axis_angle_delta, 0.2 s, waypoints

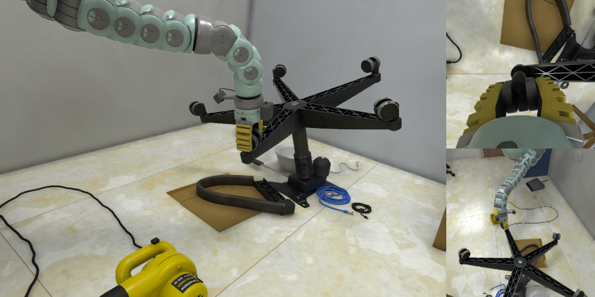R 478 -434 283, 21 -6 -98, 97 -8 21, 42. Camera -281 -641 552, 88 32 -35, 36 -93 6

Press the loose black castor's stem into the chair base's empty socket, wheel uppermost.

position: -0.1 0.0 -0.2; rotation: 0.26 -0.31 -0.92 5.5; gripper: 3.2
